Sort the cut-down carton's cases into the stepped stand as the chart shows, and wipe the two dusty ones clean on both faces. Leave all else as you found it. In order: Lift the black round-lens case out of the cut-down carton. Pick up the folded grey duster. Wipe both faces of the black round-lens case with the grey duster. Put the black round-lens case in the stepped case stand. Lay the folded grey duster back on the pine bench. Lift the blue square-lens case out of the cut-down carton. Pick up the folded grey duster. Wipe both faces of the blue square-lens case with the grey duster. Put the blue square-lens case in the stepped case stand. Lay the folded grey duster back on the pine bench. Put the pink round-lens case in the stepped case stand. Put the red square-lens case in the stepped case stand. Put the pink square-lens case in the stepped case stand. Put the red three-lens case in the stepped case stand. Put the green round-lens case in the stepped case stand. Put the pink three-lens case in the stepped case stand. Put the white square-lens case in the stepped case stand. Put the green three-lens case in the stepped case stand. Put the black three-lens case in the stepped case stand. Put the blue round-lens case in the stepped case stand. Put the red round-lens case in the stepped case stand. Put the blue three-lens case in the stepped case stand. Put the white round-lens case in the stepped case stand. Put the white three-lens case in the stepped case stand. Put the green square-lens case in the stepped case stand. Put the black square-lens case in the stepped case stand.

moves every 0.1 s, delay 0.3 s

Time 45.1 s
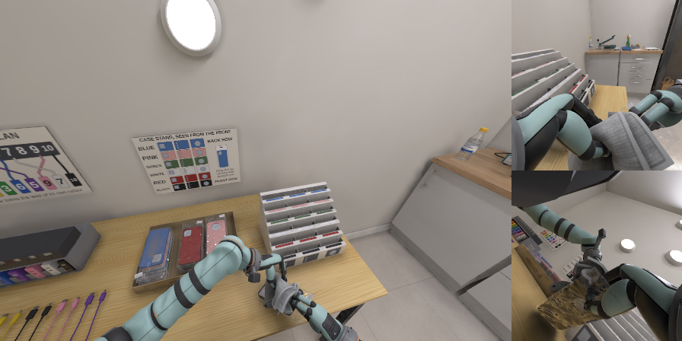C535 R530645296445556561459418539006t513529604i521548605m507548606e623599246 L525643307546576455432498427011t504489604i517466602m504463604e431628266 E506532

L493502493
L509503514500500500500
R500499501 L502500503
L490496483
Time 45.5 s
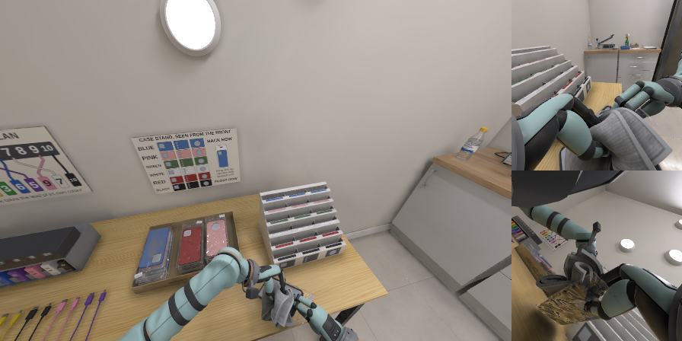C535 R530645296445557561459418539006t511528605i520546604m507547605e623599246 L521645300547576455432498427011t505489604i517466602m504463604e428629261 E506532

L497498494
L509501513e513500509
L501500503e505501500
L486499485e486502484
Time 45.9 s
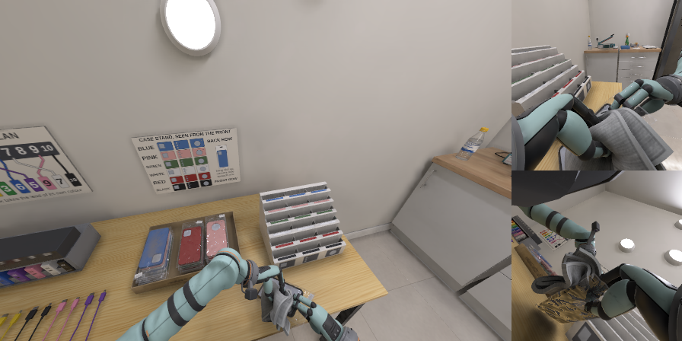C535 R530645296445557561459418539006t511528605i520545604m507547605e623599245 L521645300546576455432498427011t505489604i517466602m504463604e427628260 E506532

L477511495
L474526517
L473533529
L476531531
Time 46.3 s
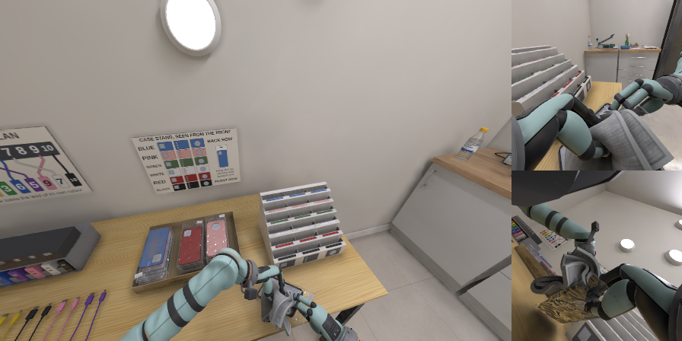C535 R530645296445556561459418539006t511528605i520545604m507547605e623599245 L519646300546576455432498427011t505489604i517466602m504463604e424629258 E506532

L495520528
L515505521
L527487501
L531473481e514505497
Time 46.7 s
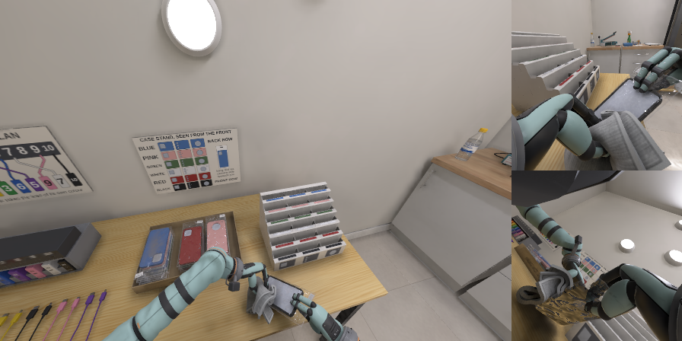C535 R530645296445557561459418539006t512528605i520546604m507546605e624599246 L509659313546576454432498427011t505489604i517466602m504463604e423626264 E506532

L531466470m501510494e514507492
L525467467
L503479466
L485492470
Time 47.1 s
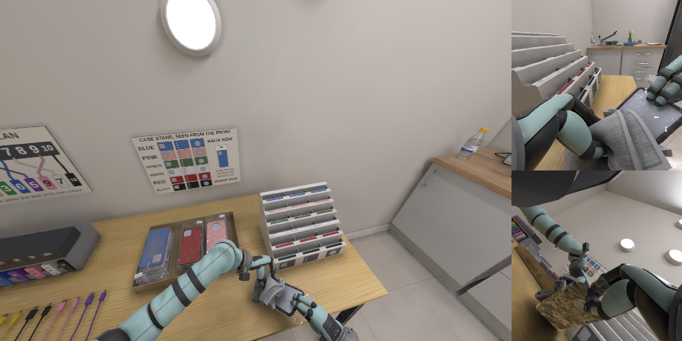C535 R530645296445557561459418539006t512528605i520546605m507546605e623598245 L520651312546576455432498427011t505489604i517466602m504463604e430627266 E506532

L494500493
L509502514
L502499502
L487498483
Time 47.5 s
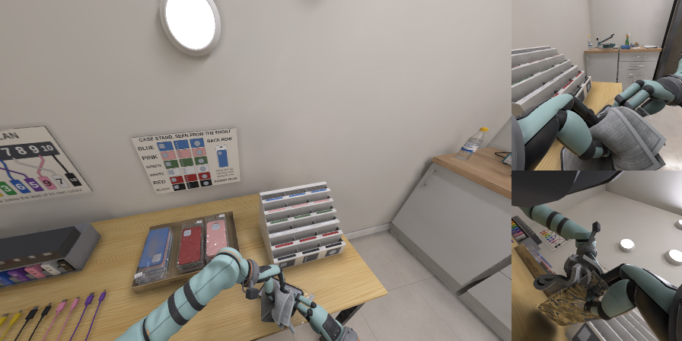C535 R530645296445557561459418539006t512528605i520546604m507547605e623598246 L521645300546577455432498426011t505489604i517466602m504463604e427628262 E506532

L481510496e487501486
L481525521
L479532534
L481530532
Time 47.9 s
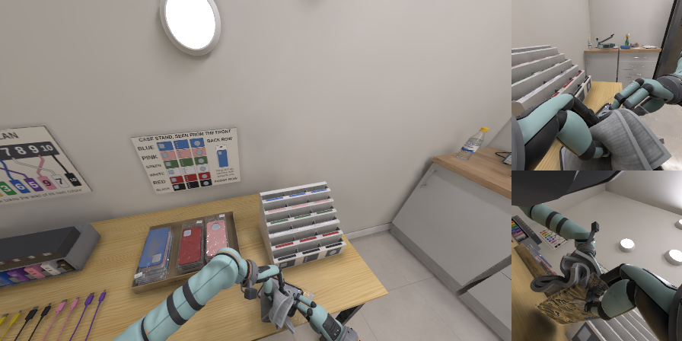C535 R530645296445556561459418539006t511528605i520546604m507547605e623598245 L519646300546576455432498427011t505489604i517466602m504463604e424628259 E506532

L502507510
L523480486
L525468468
L517468462e505507485
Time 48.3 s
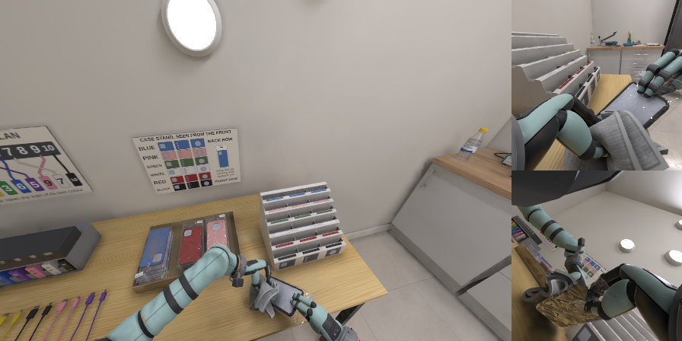C535 R530645296445557561459418539006t512528605i520546604m507546605e624598246 L512657313546576454432498427011t505489604i517466602m504463604e424626265 E506532

L505476477
L495483497
L483481510501502500500
L474478514504506501500
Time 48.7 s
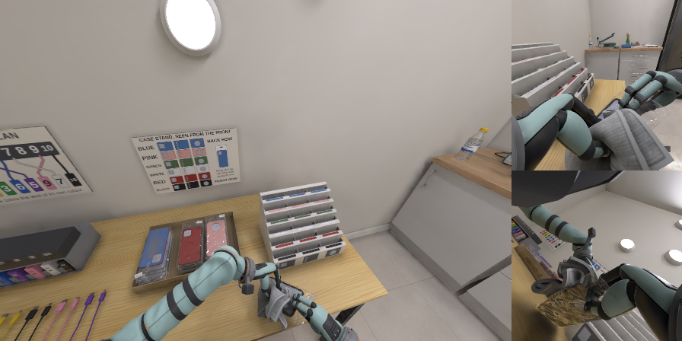C535 R530645296445556561459418539006t512528605i520546604m507547605e623599246 L520645302546576455432498427011t505489604i517466602m504463604e426628262 E506532

L468484506507510502500
L464493496509513503500
L464498491510515503500e472488496
L464499490510516503500e474488494
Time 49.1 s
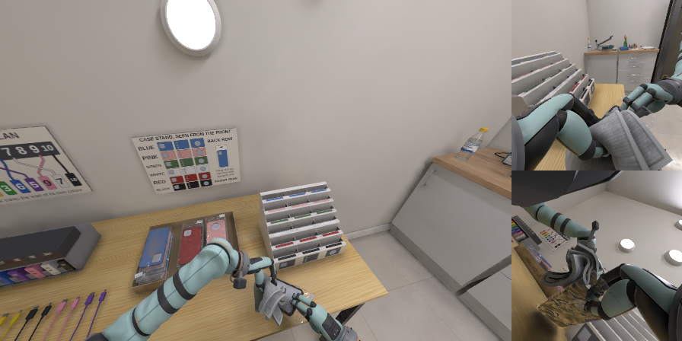C535 R530645296445557561459418539006t512528605i520546604m507547605e623599245 L512638306543579456428501431011t505489604i517466602m504463604e417623267 E506532

L465500490510516503500
L465500491511516503500
L465500491511516504500
L464501491510516504500
